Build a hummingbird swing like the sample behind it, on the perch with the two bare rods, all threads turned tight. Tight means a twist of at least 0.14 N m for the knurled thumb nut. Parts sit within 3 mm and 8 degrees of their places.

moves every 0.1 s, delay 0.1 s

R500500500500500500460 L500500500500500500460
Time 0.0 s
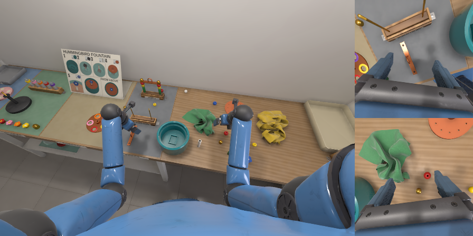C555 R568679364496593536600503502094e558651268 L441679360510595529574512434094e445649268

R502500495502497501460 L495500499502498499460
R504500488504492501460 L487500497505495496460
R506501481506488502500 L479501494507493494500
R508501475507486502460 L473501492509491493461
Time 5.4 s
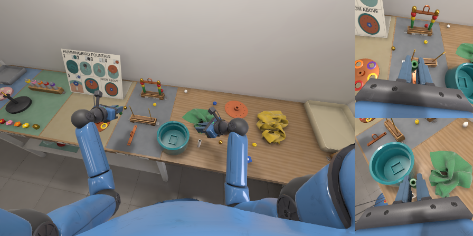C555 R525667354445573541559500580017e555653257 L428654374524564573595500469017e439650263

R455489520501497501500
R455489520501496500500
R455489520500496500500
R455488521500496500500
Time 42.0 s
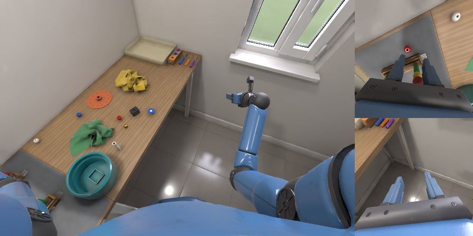C555 R580655397487564575599501517050e565647282 L309655296499600507586497551042e381618266

L502497505499515500500
L502497505498517500500
L502497505498518501500
L502497504499518501500
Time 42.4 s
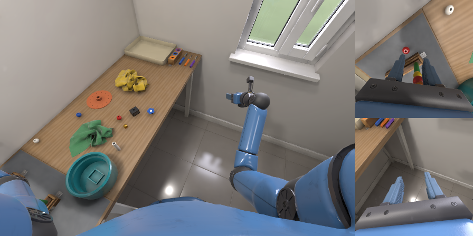C555 R580655397487565575599501517050e565647282 L310654298500600505595499530042e381617267

L501497503499517500500
L499498502499517500500
L498498502499517500500
L496498502499517500500
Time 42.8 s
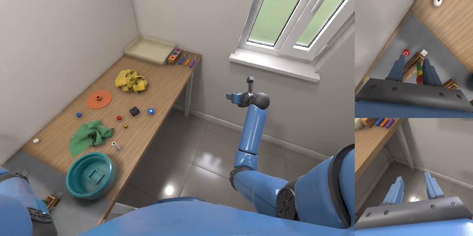C555 R580655397487565575599501517050e565647282 L309653299501600503600499504042e380616269

L495499501499518500500
L495500499499518501500
L495500498499517501500
L494499498499517500500
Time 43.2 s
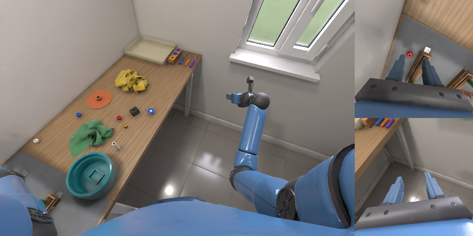C555 R580655397487565575599501517050e565647282 L307653300501600501597500477042e379613269

L494500498499517500500
L495501498499517500500
L496501498500518500500
L497500498500518500500
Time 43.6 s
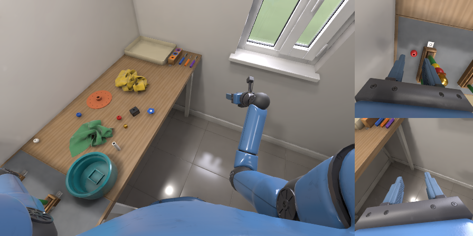C555 R580655397487565575599501517050e565647282 L305653299501600499587499452042e377611269

L499501497500517500500
L499501497500517500500
L498501497500517500500
L498501496500517500500
